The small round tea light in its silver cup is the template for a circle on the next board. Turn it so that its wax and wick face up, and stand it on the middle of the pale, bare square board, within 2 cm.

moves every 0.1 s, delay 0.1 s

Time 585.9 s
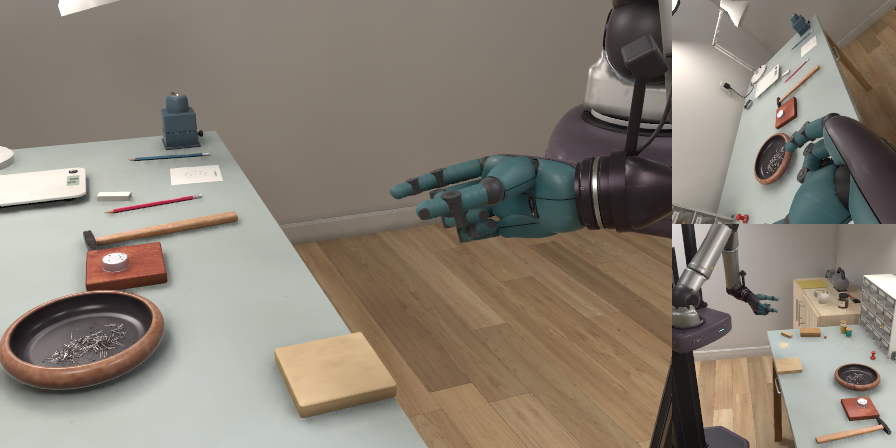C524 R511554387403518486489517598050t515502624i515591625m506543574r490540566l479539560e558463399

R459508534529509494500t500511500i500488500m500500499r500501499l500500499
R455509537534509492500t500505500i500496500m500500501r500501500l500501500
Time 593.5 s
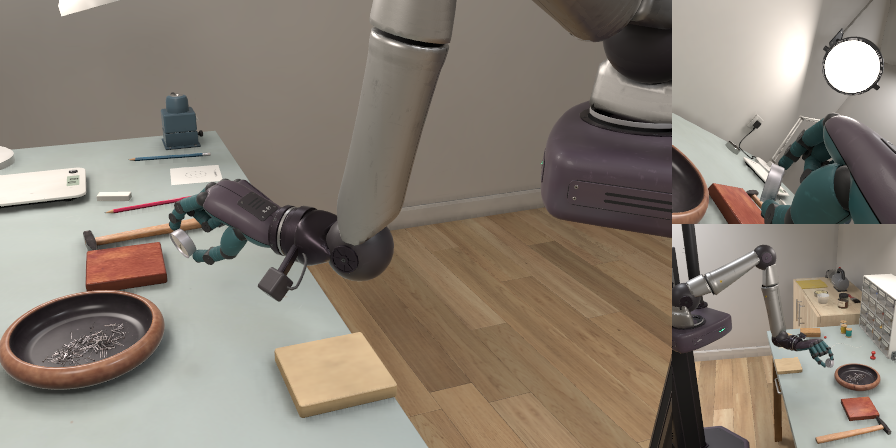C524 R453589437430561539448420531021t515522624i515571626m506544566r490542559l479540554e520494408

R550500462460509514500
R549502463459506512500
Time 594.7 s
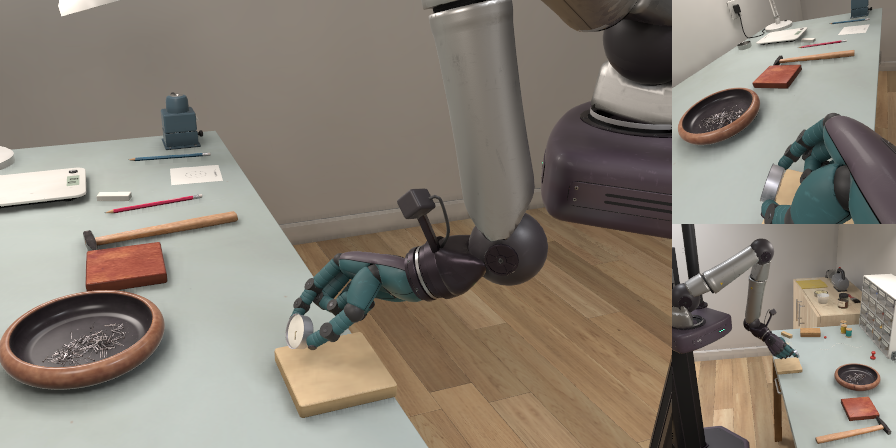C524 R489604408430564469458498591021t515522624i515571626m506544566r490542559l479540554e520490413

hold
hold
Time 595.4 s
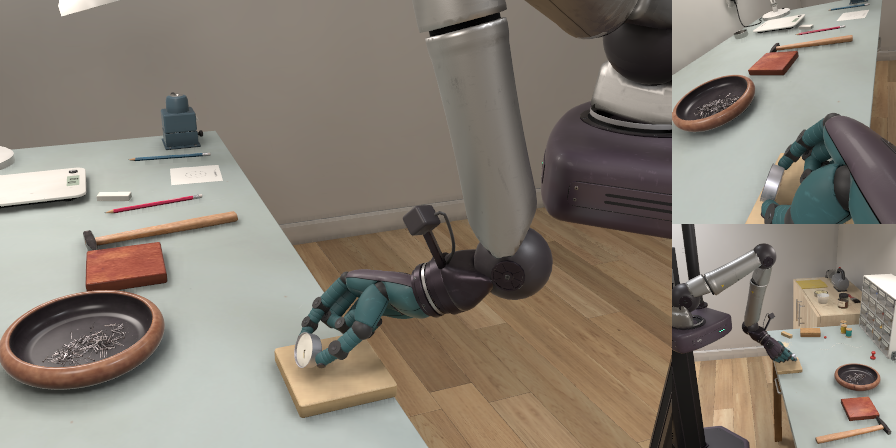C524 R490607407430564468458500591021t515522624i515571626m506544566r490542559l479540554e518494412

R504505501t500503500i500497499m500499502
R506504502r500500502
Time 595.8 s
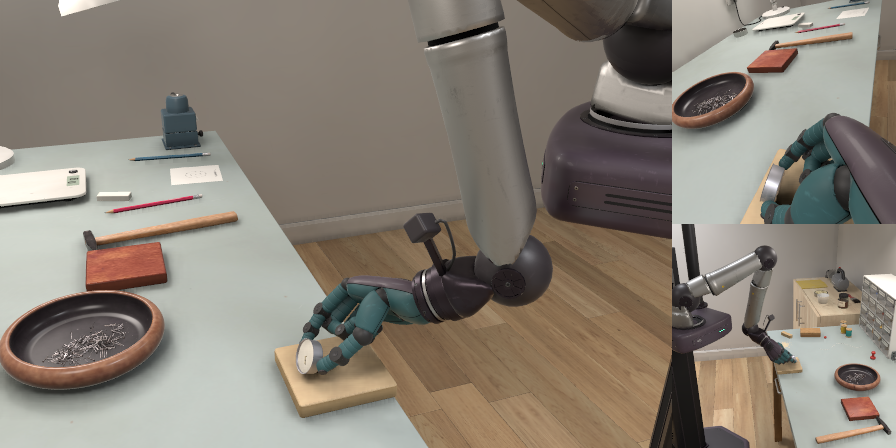C524 R491609407430564468458500591021t515521625i515571625m506543568r490541561l478540555e518495412

R508502504m500500502r500499501l500499501
R507502503500500499500t500503500i500498500
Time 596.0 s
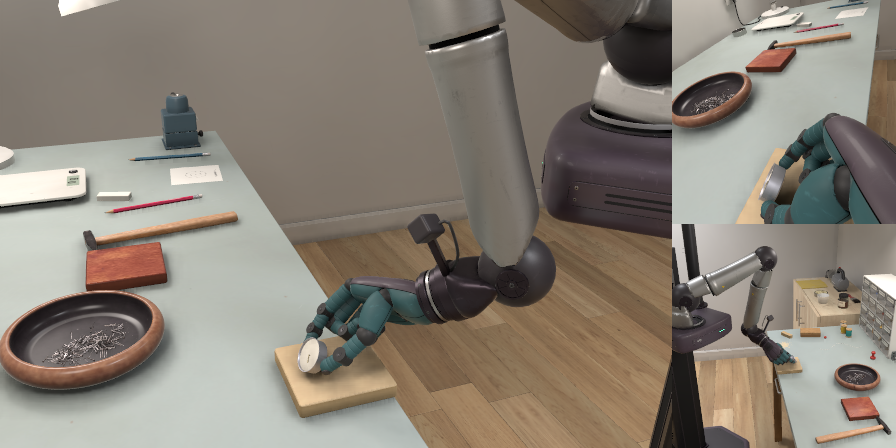C524 R492609408430564468458500591021t515521625i515571625m506543569r490541561l479540555e518496411

R506502503501500498500l500500501
R506502503501500497500i500498500
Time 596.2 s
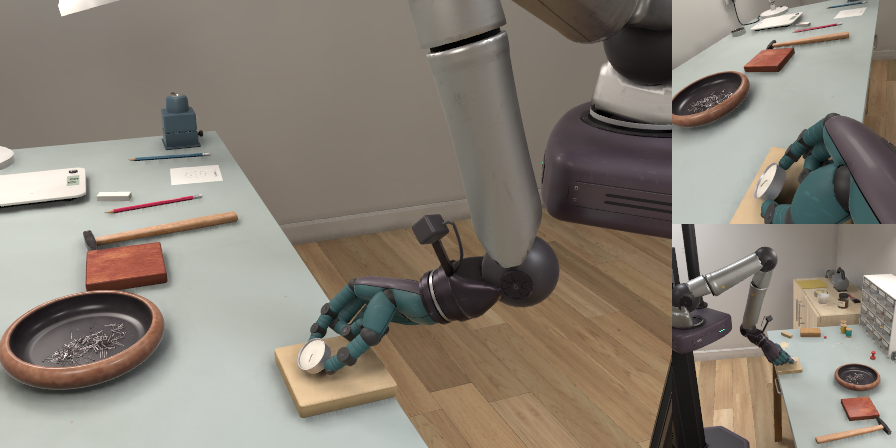C524 R493610408431565468458500591019t515523625i515570625m506543570r490541562l478539556e518496411

R506502503502500496500i500498500r500500501
R506502502502500496500t500499500i500501500m500500502r500500502l500500502
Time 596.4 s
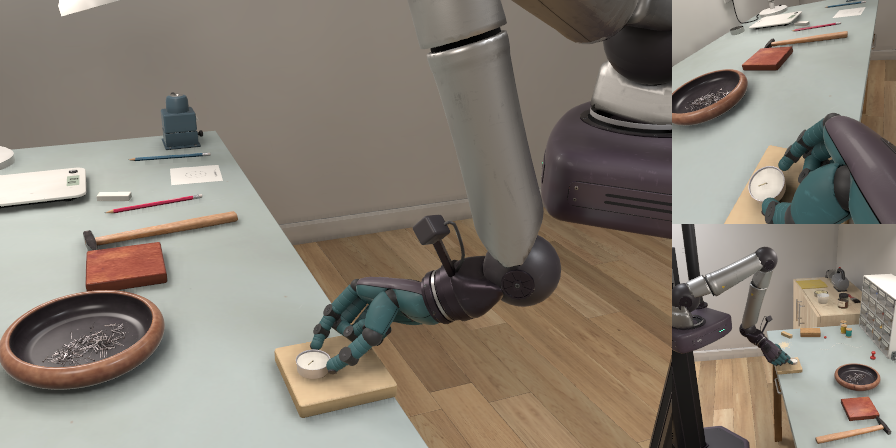C524 R494610409432566469458500591017t515524625i515569625m506543570r490541562l479540556e518496412

R505503502502500495500
R504503502502500495500m500500502r500500502l500500502
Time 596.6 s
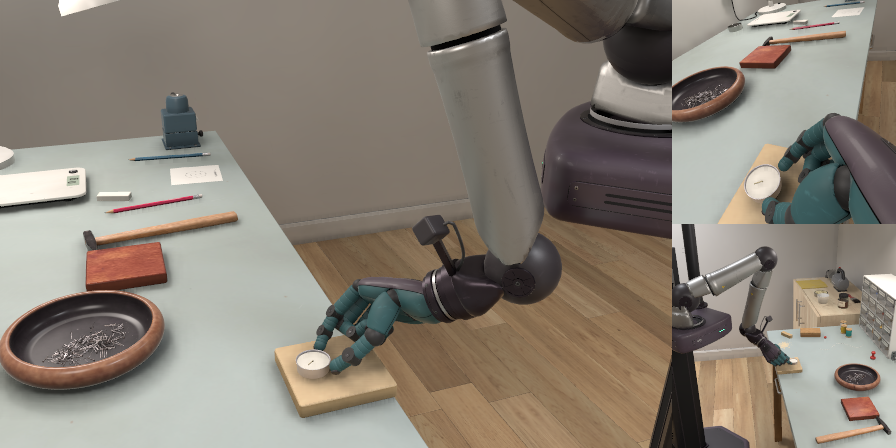C524 R495611409433568470458500591018t515524625i515570625m506543571r490540564l479540558e518496412

R504503502502500495500m500500502r500500502
R503502502m500500502
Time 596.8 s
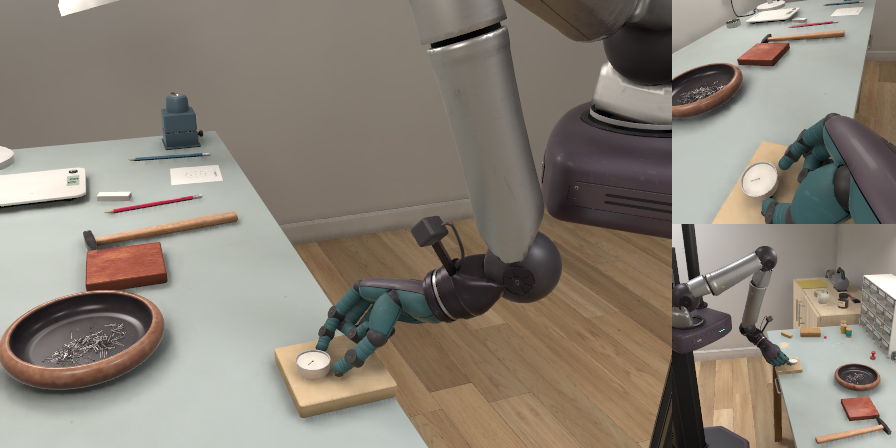C524 R495612409435570470458500591019t515523625i515571625m506543572r490540565l478540559e518495412

Rl500499501
Rm500501501
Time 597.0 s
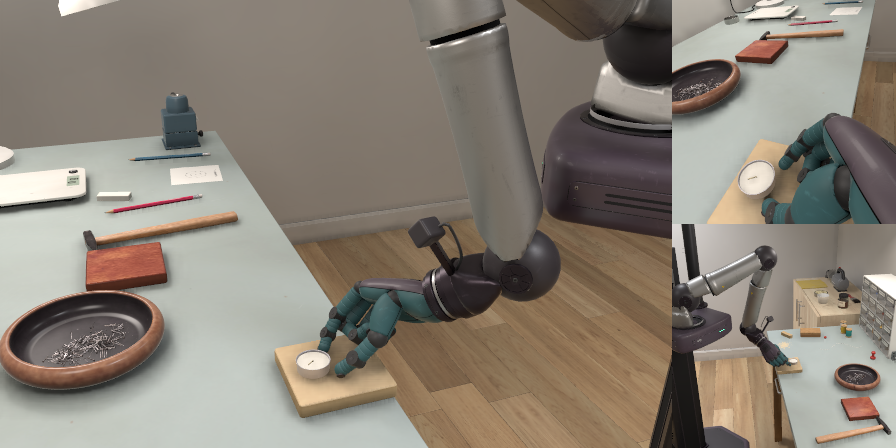C524 R496612410436571471458500591019t515523625i515571625m506543573r490540566l478540559e518495413

Rt499500500
hold
hold
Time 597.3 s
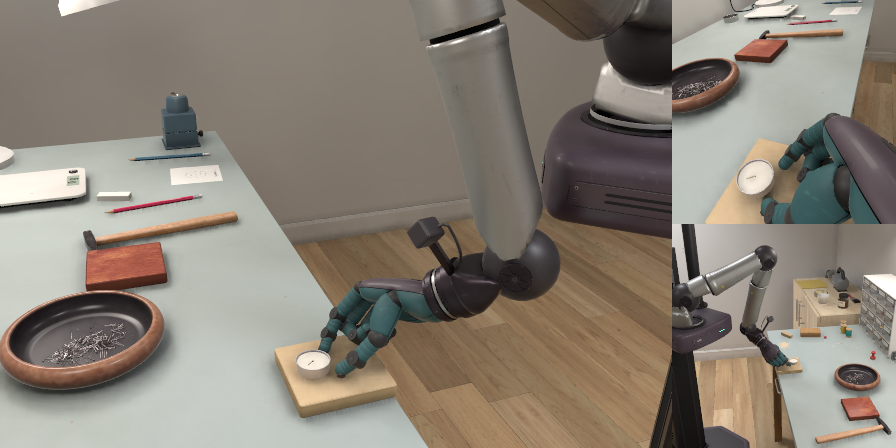C524 R496612410437572471458500591019t516523625i515571625m506544574r490540566l478539560e518495413

R500499500501500499500t498489499i500511500
R498499499501500498500t498487499i500513500
R495498498502500496500t498487499i500512500
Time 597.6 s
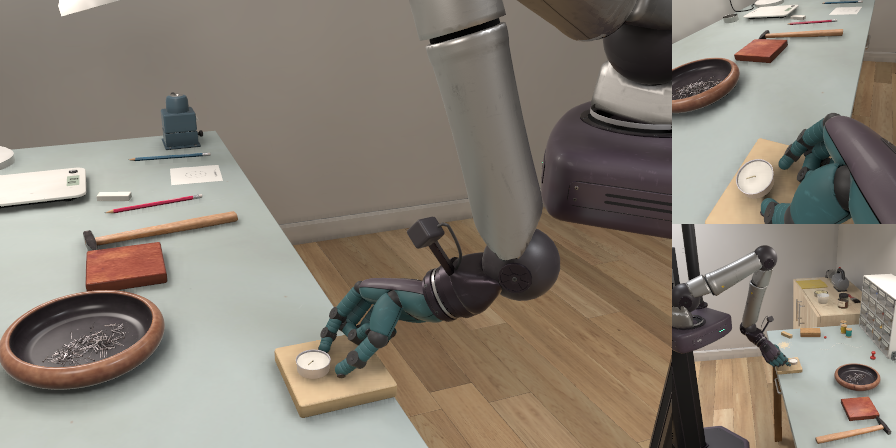C524 R496612410437572471458500591022t516521624i515573625m506544574r490540566l478539560e518494413

R493497497502500495500t499492500i500502500
R491497496503500494500i500498500
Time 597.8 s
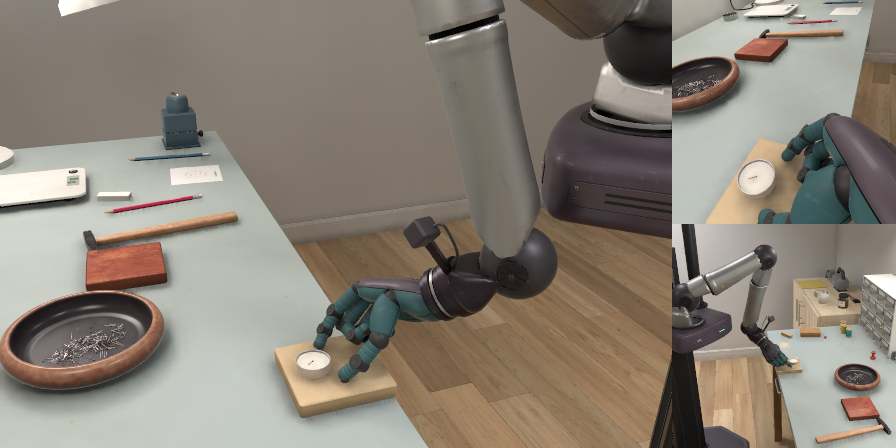C524 R495612409439574472458500591038t515511624i515584625m506544574r490540566l478539560e518492414

R489498495503500494500t500499500i500497500
R489499495t501504500i500498500
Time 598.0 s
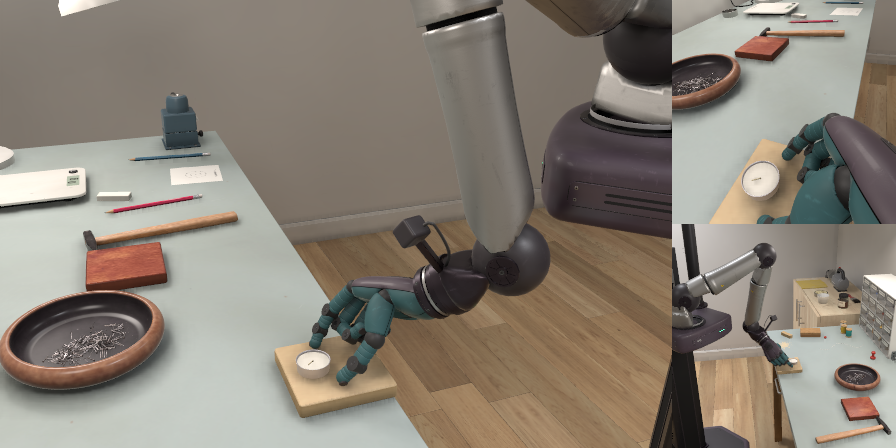C524 R494612409441576473458500591040t514508624i515582625m506544574r490540566l478539560e518491415

R490499496t501505500
R493499497
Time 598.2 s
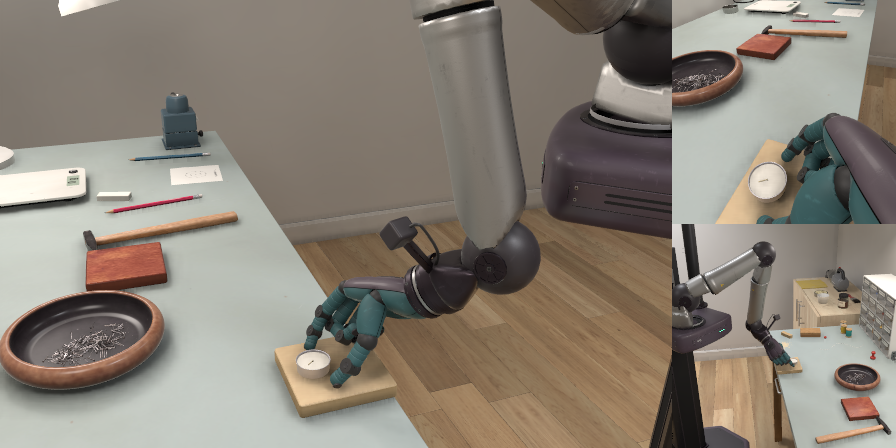C524 R492612408443578474458500591037t515510624i515581625m506544574r490540566l478539560e518490416

hold
hold
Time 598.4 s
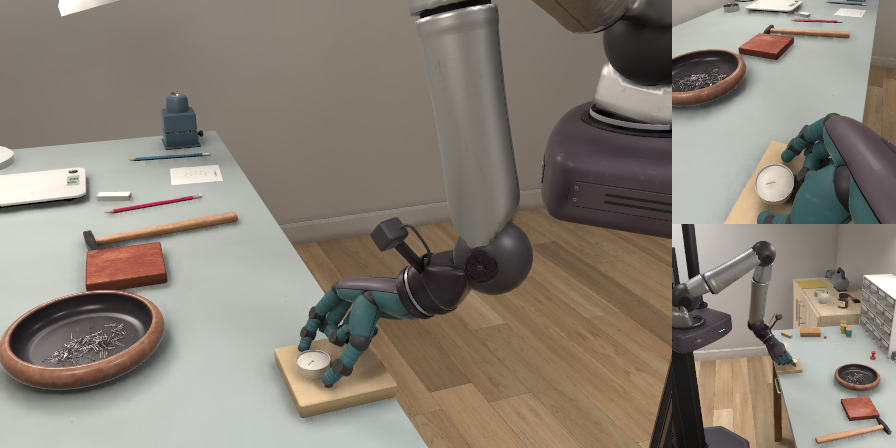C524 R490612407444579474458500591035t515512624i515580625m506544574r490540566l478539560e518490416

hold
hold
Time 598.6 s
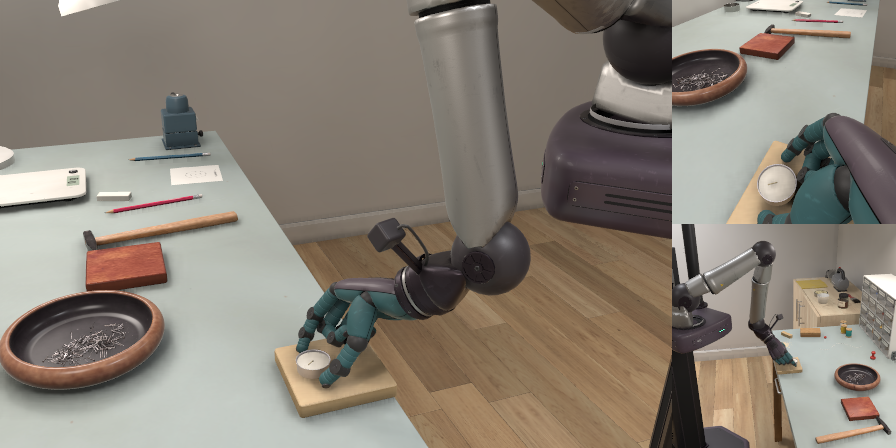C524 R490612407444579474458500591035t515512624i515580625m506544574r490540566l478539560e518490416

Rt500511500i500488500
hold
Rt500510500i500495500
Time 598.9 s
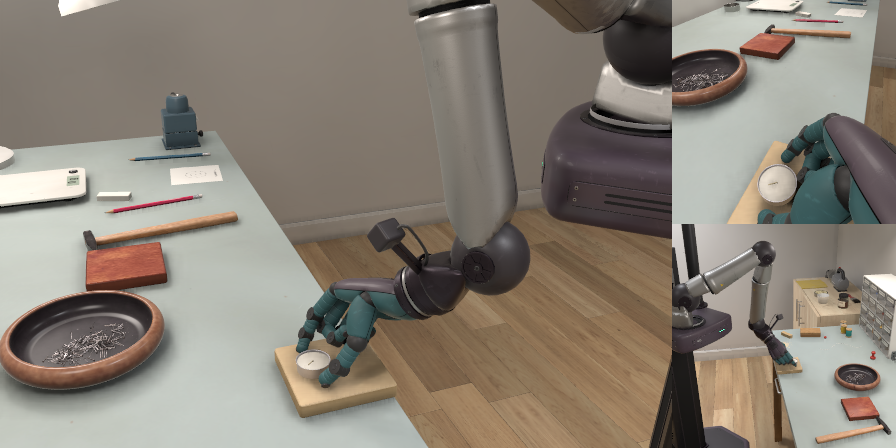C524 R490612407444579474458500591025t515518624i515574626m506544574r490540566l478539560e518490416

Rt500498500i500499500
Rt500501500i500495499m500500499r500500499l501500499
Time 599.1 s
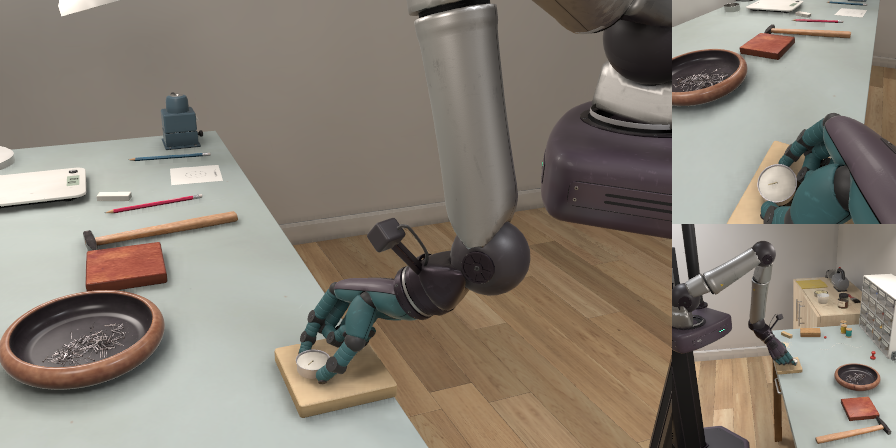C524 R490612407444579474458500591022t515521624i515573626m506544574r490540566l478539560e518490416

Rm500500497r500500497l501500497
Rt500504499i500495499
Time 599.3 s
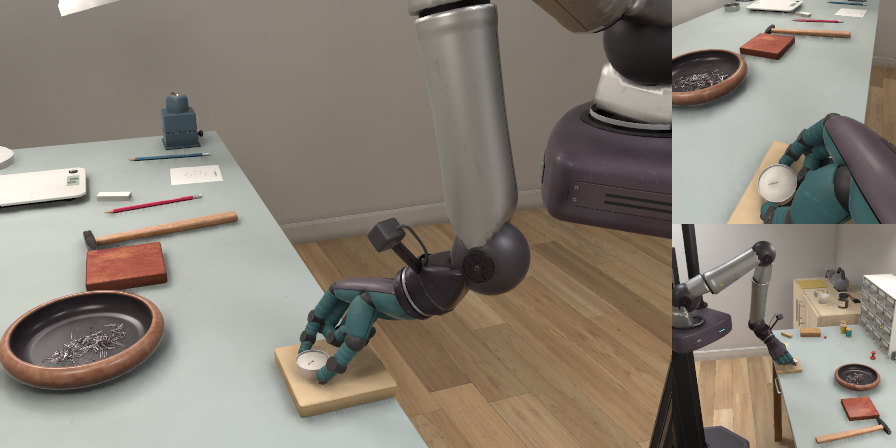C524 R490612407444579474458500591023t515519624i515571625m506544573r490540565l479539559e518490416

Rm500500497r500500497l500500498
Rm500500497l500501498
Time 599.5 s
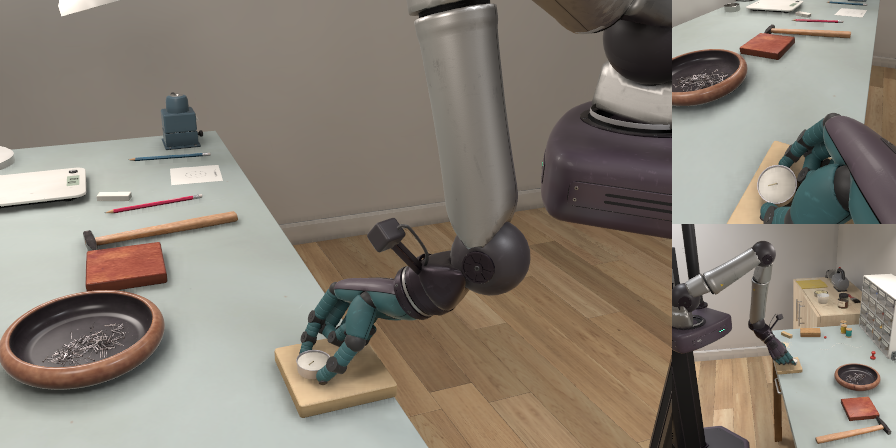C524 R490612407444579474458500591022t515520624i515570625m506544571r491540563l479539557e518490416

Rt500504500r499501498
hold
hold
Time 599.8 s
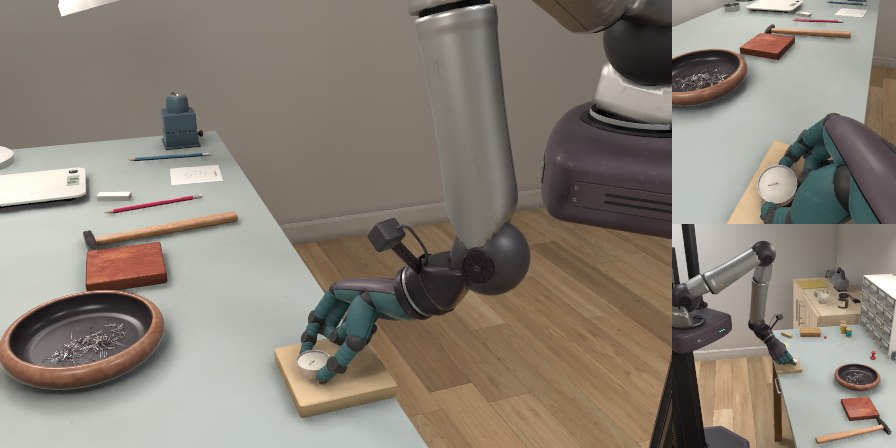C524 R490612407444579474458500591022t515520624i515570625m507544569r490541561l479540556e518490416

R502498501
R502496501
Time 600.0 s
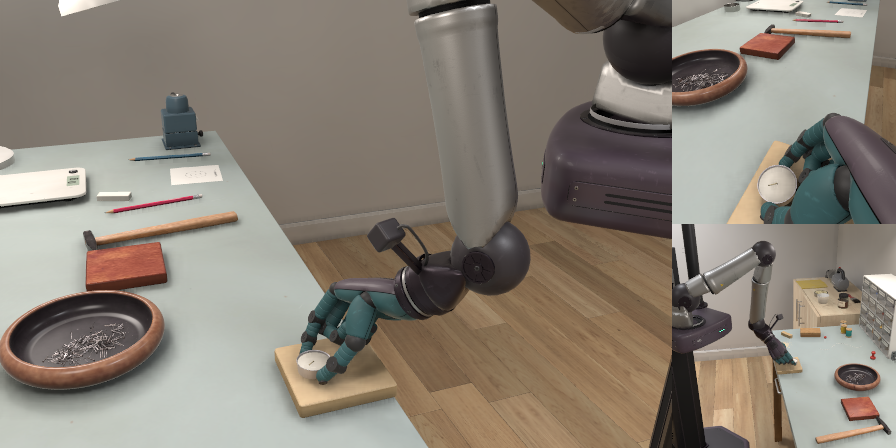C524 R490612407444579474458500591022t515520624i515570625m507544569r490541561l479540555e518490416

R504495502
R507494503
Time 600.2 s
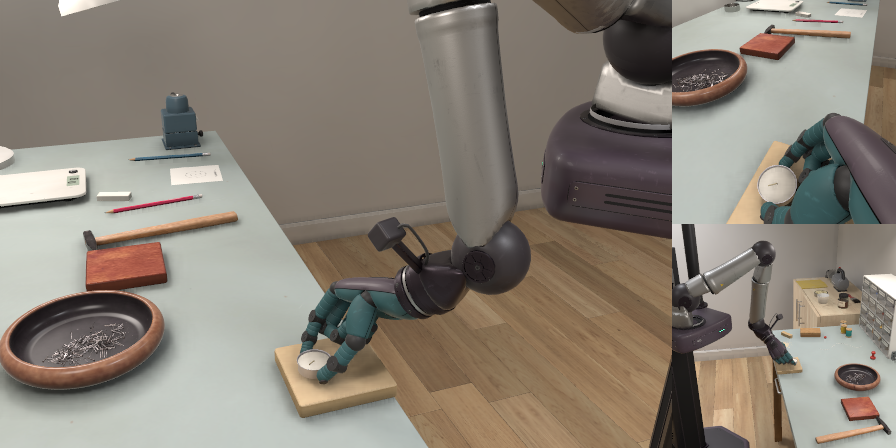C524 R490611407444579474458500591022t515520624i515570625m507544569r490541561l479540555e519489417

R510495505
R513497505
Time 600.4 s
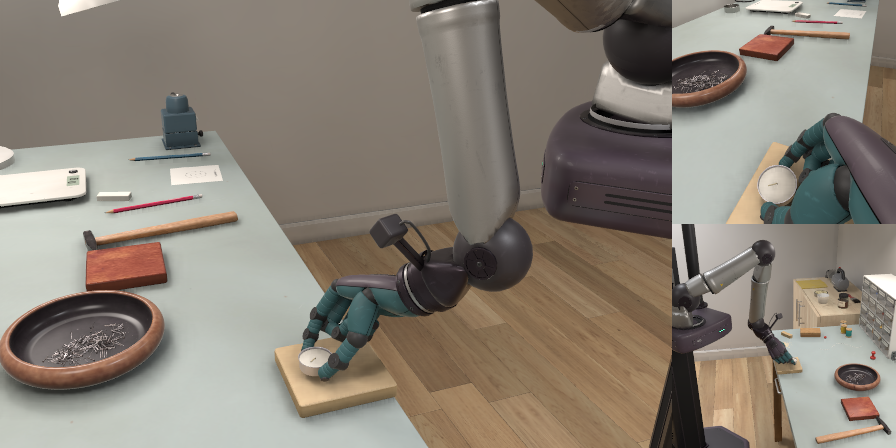C524 R491611408444579474458500591022t515520624i515570625m507544569r490541561l479540555e519488417

R513499505
R511502505
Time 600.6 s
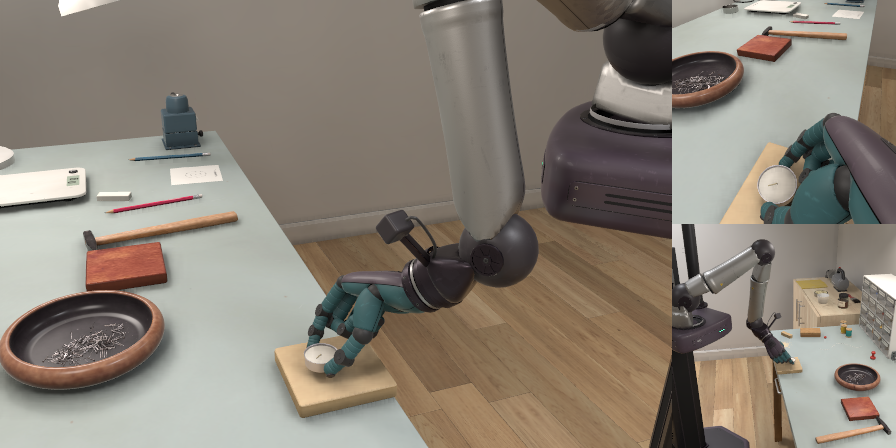C524 R493610409444579474458500591022t515520624i515570625m507544569r490541561l479540555e519488416

R509503504
R506504503
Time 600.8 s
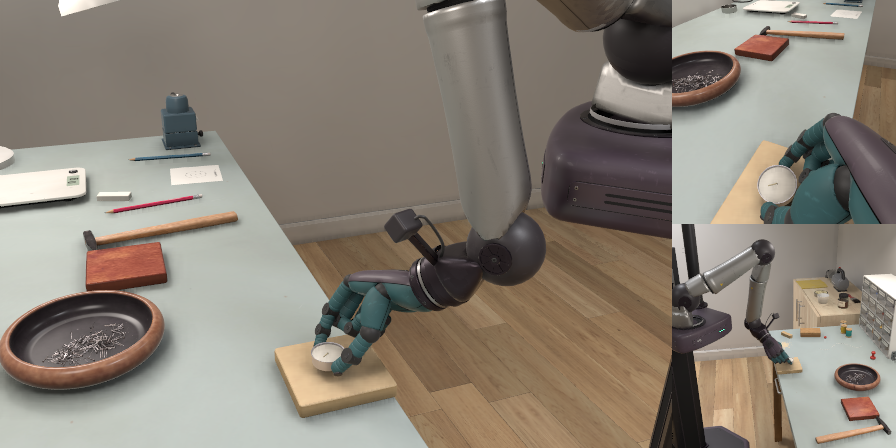C524 R495610409444579474458500591022t515520624i515570625m507544569r490541561l479540555e519489416

R504504502
hold
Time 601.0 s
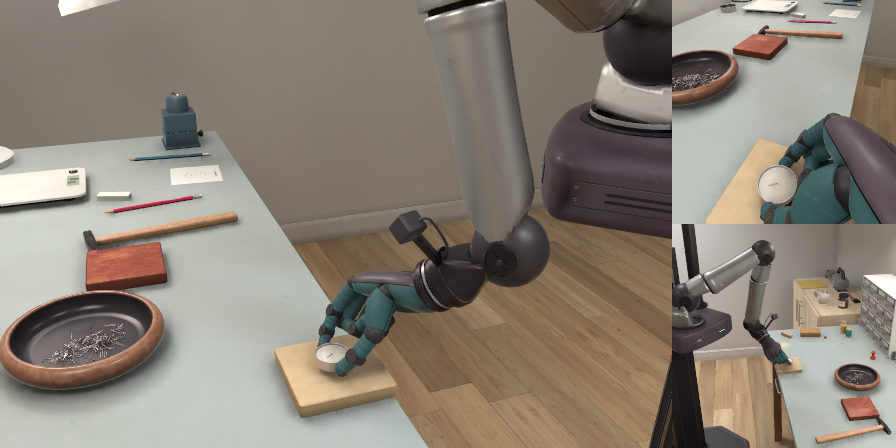C524 R496611409444579474458500591022t515520624i515570625m507544569r490541561l479540555e519489416

hold
hold
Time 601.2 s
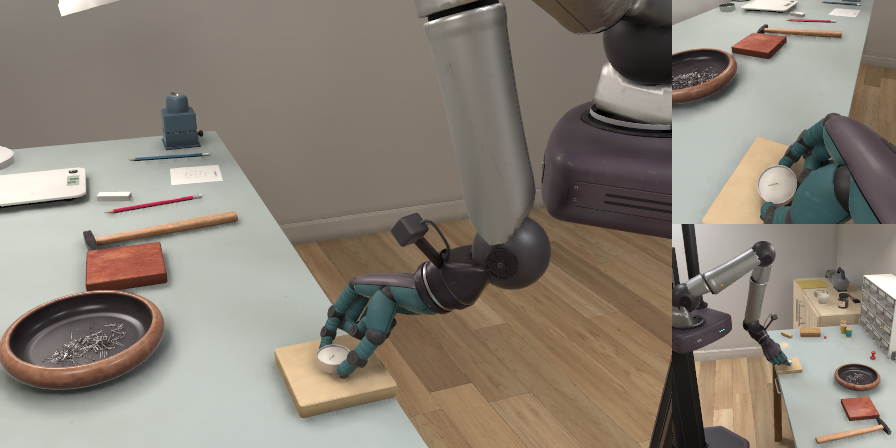C524 R496612410444579474458500591022t515520624i515570625m507544569r490541561l479540555e519490415

hold
Rt500502500i500498500
Rt499500500i500499500
Rt500498500i500502500
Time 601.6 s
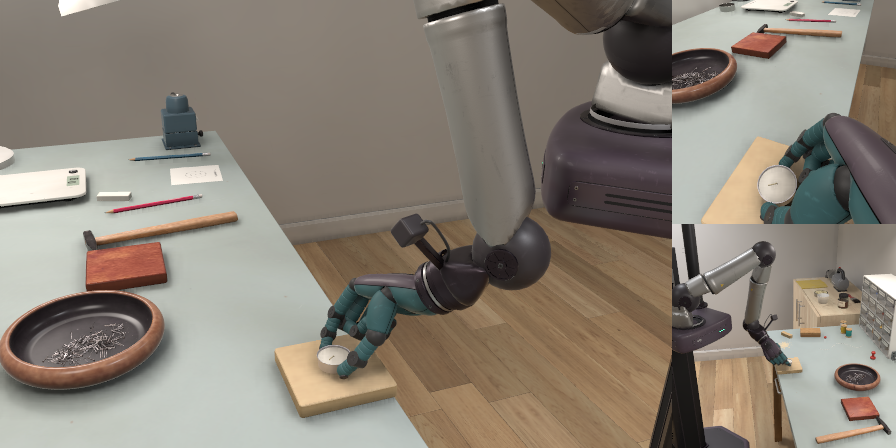C524 R496612410444579474458500591023t515519624i515571625m507544569r490541561l479540555e519490415

Rt500496500i500504500
Rt500489500i500512500m500500501r500500501l500500501
Rt500480500i500521500m500500503r500500502l500500502
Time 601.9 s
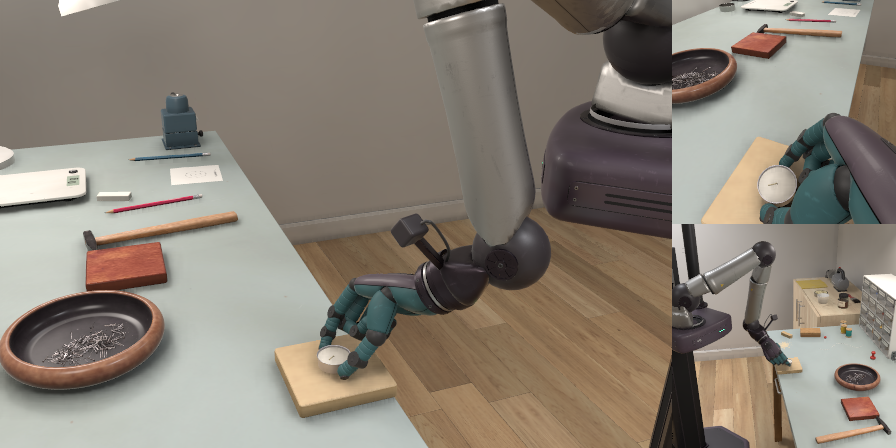C524 R496612410444579474458500591027t515517624i515574625m506544569r490541561l479540555e519490415

Rt500484500m500500504r500499503l500499503
Rt500492500m500500504r500499503
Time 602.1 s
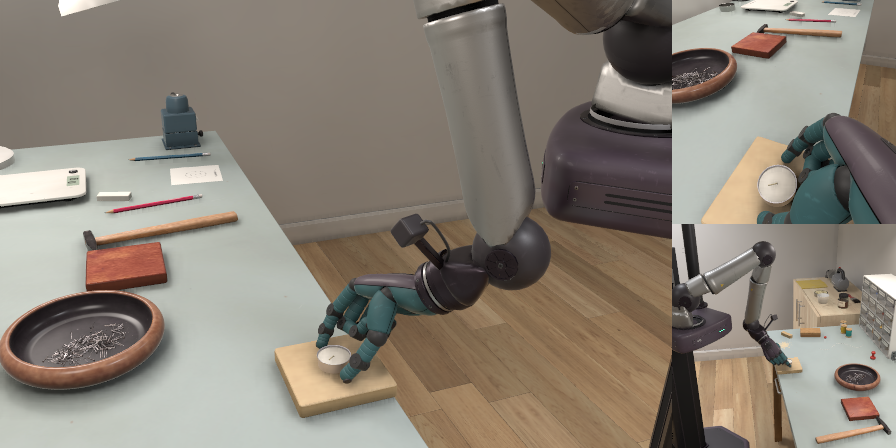C524 R496612410444579474458500591047t515504625i515589626m506544571r490541563l478540557e519490415

Rt500499500r500500502
Rr500500502l501500501
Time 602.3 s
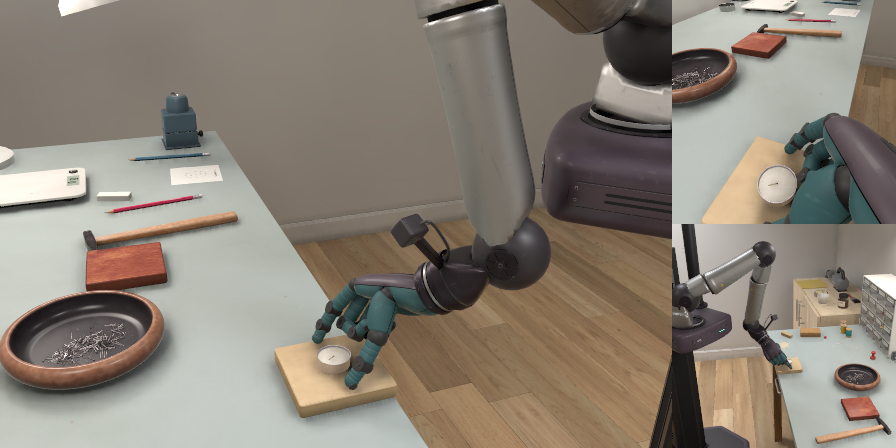C524 R496612410444579474458500591053t515500625i515593625m506544574r490540565l478539559e519490415

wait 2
R501495500
R501488500
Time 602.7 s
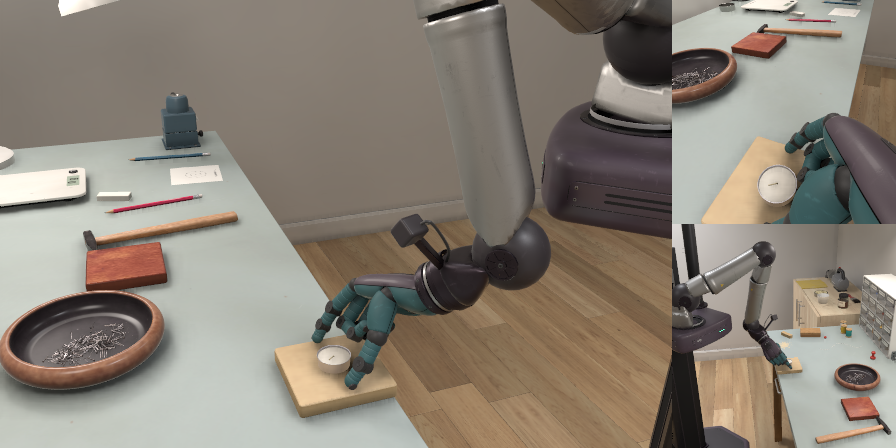C524 R496612410444579474458500591053t515500625i515593625m506544574r490540566l479539559e519490415

R503479500
R505470500499500501500
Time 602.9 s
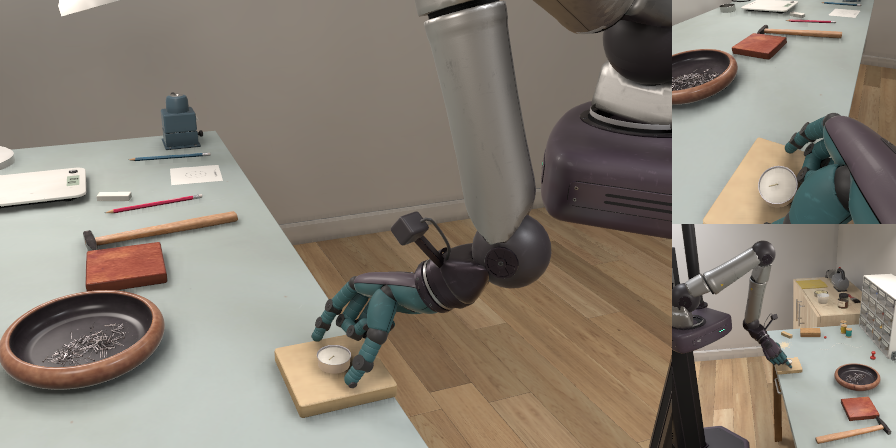C524 R496610410444579474458500591053t515500625i515593625m506544574r490540566l479539559e520487416

R509461499498500504500e520466505
R513454498496500508500
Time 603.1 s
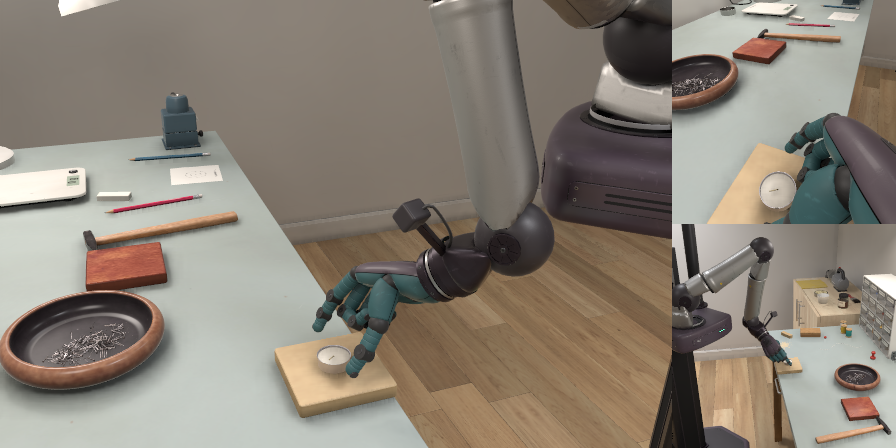C524 R496605410443578474458500591053t515500625i515593625m506544574r490540566l479539559e522482418

R516451496495500510500
R518452496495500511500
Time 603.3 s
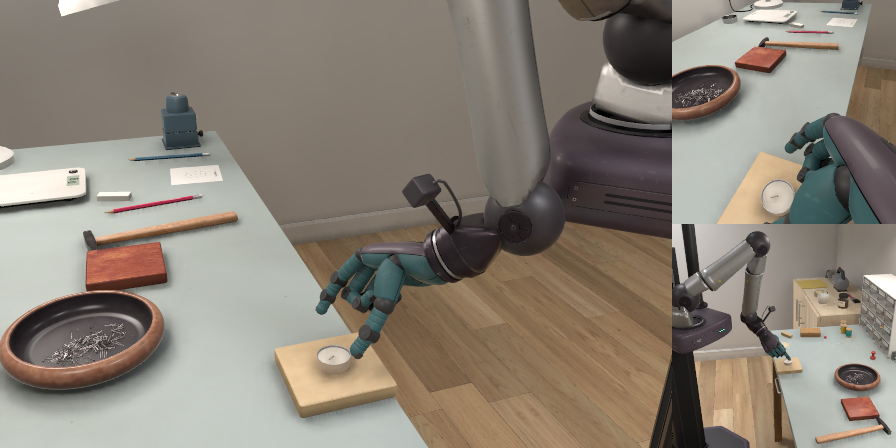C524 R498598409440575472458500591053t515500625i515593625m506544574r490540566l479539559e527476418

R518458496496500509500
R516465497497500507500
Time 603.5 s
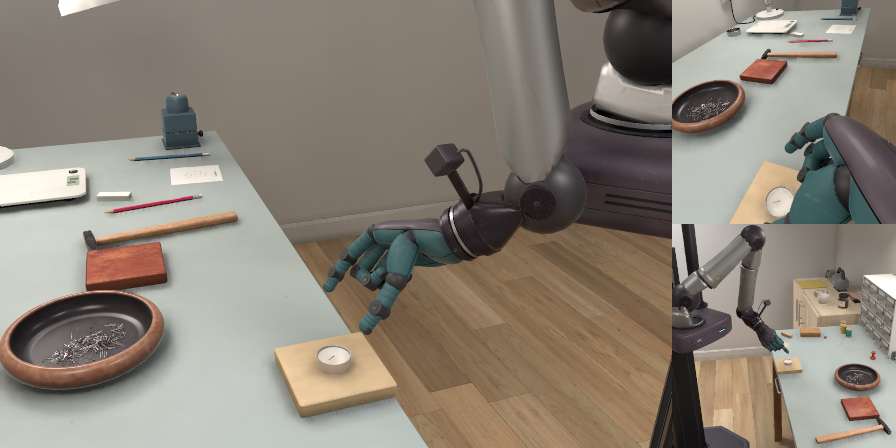C524 R501590408436571470458500591053t515500625i515593625m506544574r490540566l479539559e531471418

R512475498
R507485499
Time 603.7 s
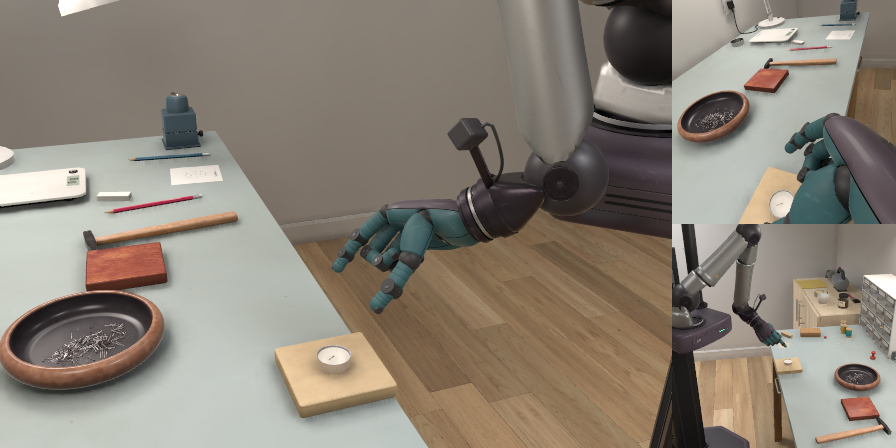C524 R503584408433568469458500591053t515500625i515593625m506544574r490540566l479539559e534468419

hold
hold
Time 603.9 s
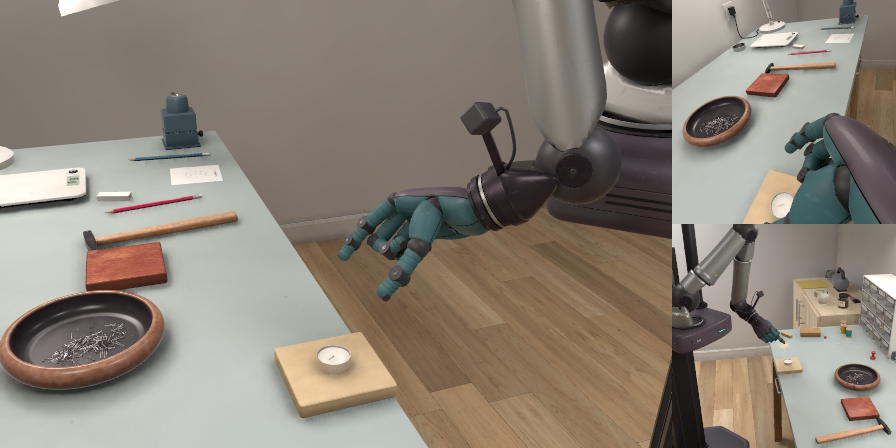C524 R504582407433567469458500591053t515500625i515593625m506544574r490540566l479539559e534467419

hold
hold
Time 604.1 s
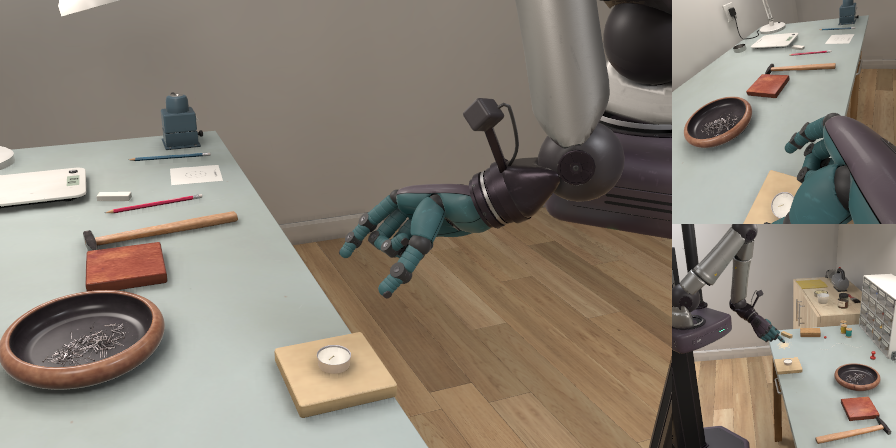C524 R504582407433567469458500591053t515500625i515593625m506544574r490540566l479539559e535467420

hold
hold
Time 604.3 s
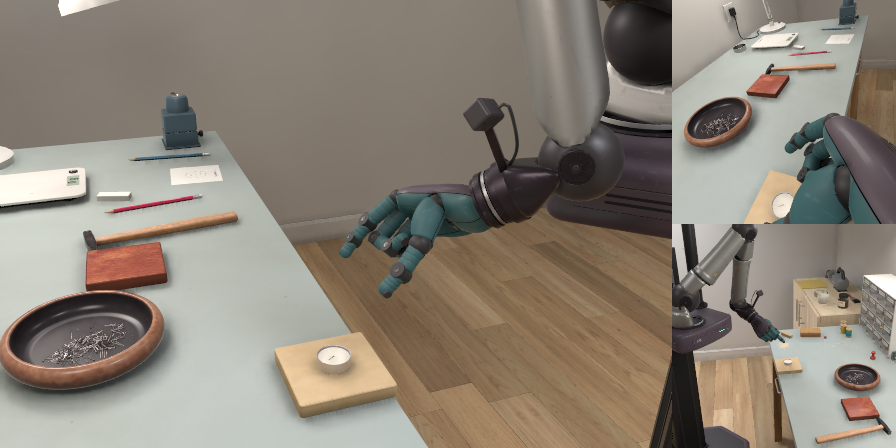C524 R504582407433567469458500591053t515500625i515593625m506544574r490540566l479539559e535467420

hold
hold
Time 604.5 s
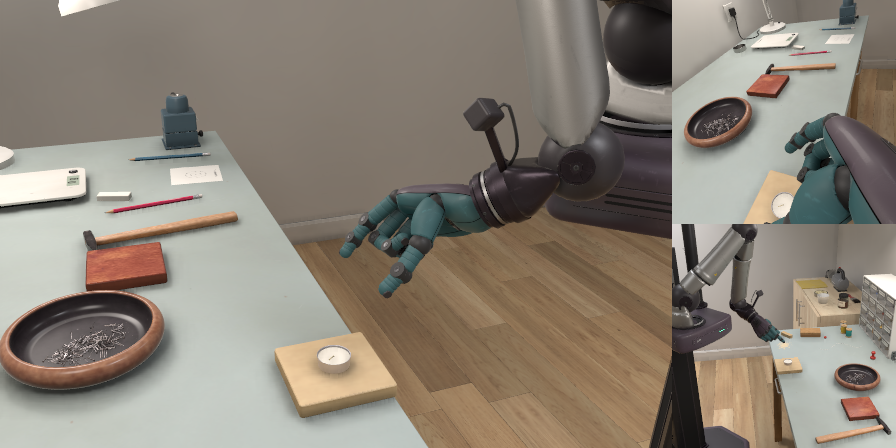C524 R504582407433567469458500591053t515500625i515593625m506544574r490540566l479539559e535467420

hold
hold
